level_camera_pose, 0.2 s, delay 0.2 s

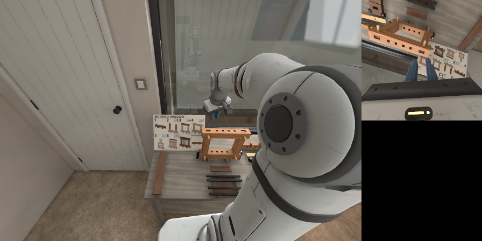R 170 379 510, 10 95 29, -93 19 -32, 18. Base. Camera 1613, 0 62 79, 100 0 0
R542595378510595529407519468018 B500500500

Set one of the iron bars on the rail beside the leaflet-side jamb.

R541615374521596517420526446018
